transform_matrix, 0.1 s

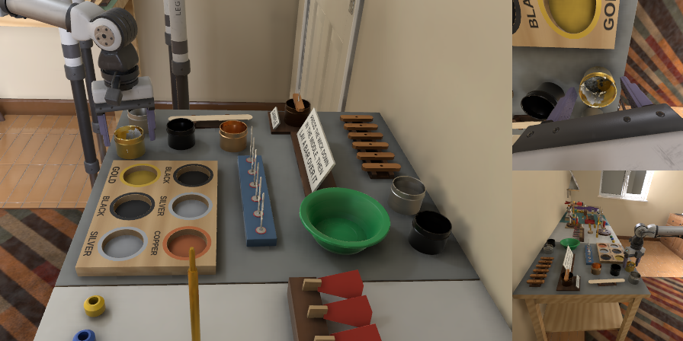R 640 7 38, -1 1 -100, 9 -100 -1, 80. Base. Camera 1482 59 529, -79 21 -57, 22 97 5
matrix: 0.996 0.090 -0.008 0.640 0.090 -0.996 0.009 0.007 -0.007 -0.010 -1.000 0.038; gripper: 0.080
base: 0.000 0.000 0.000

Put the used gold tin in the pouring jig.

matrix: 0.996 0.090 -0.007 0.640 0.090 -0.996 0.009 0.007 -0.006 -0.010 -1.000 0.034
